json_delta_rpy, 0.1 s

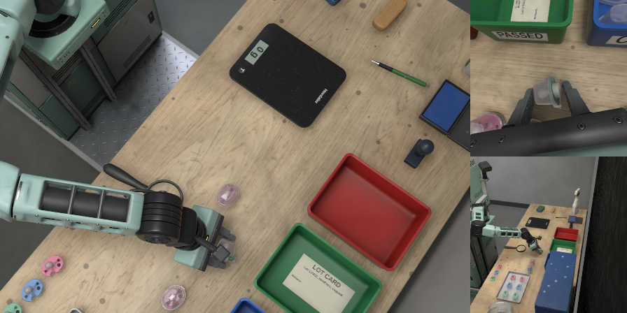R 804 -286 19, 48 15 -87, 31 -95 0, 49. Camera 877 -350 1102, -16 21 -97, 80 60 0

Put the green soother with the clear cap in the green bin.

{"arm": {"position": {"x": 0.2, "y": -0.2, "z": 0.5}, "grip": 0.25}}
